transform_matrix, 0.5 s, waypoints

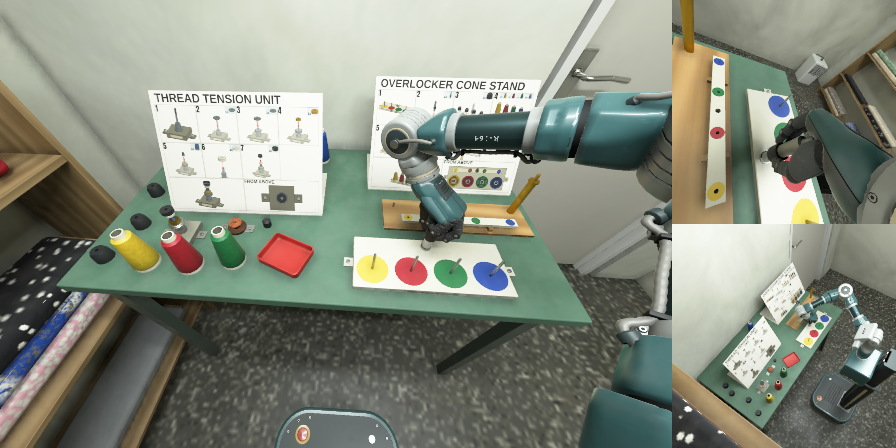R 483 -194 83, 1 0 -100, -60 -80 0, 20, tips 15 29 124, 24 64 125, 6 65 125, -10 41 57, -22 41 52. Base. Head 3 49. Camera 133 2 493, 65 4 -76, 5 -100 0
matrix: 0.799 -0.602 0.006 0.483 -0.602 -0.799 -0.004 -0.194 0.007 -0.001 -1.000 0.083; gripper: 0.020; thumb: 0.015 0.029 0.124; index: 0.024 0.064 0.125; middle: 0.006 0.065 0.125; ring: -0.010 0.041 0.057; little: -0.022 0.041 0.052
base: 0.000 0.000 0.000
head: 0.052 0.853

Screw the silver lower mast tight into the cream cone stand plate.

matrix: -0.238 -0.971 -0.001 0.481 -0.971 0.238 -0.001 -0.194 0.001 0.001 -1.000 0.082; gripper: 0.006; thumb: 0.016 0.042 0.121; index: 0.023 0.057 0.123; middle: 0.006 0.061 0.124; ring: -0.010 0.043 0.055; little: -0.022 0.042 0.051
